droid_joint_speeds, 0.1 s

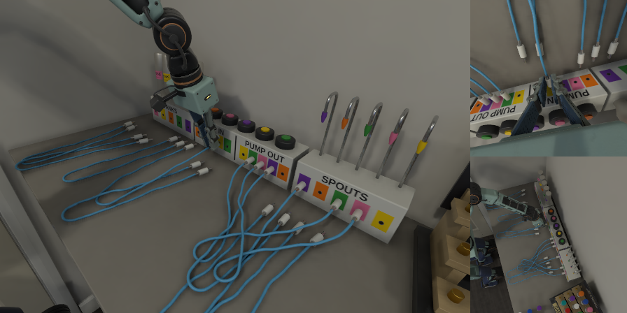R joints -26 32 -33 106 38 29 -32, 604 0 928, 36 1 -93, -2 100 0, 12. Torso joints 335. Base. Camera 220 -419 1227, 65 56 -52, 68 -74 6

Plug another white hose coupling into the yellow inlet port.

[0.00, 0.00, 0.00, 0.00, 0.00, 0.00, 0.00, 1.00, 0.000, 0.000, 0.000, 0.00]
